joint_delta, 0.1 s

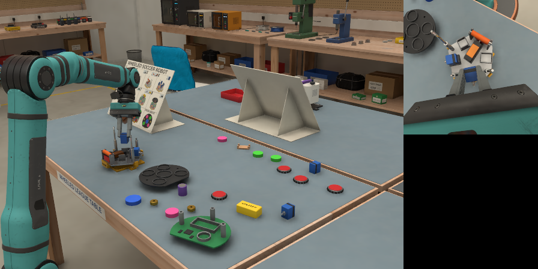R joints -36 9 98 -7 102 -13, 540 311 100, -33 -39 -86, -76 65 0, 25. Base. Camera -100 -1189 670, 52 78 -34, 82 -56 -4

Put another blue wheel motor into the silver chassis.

R500501508501486501475 B500500500
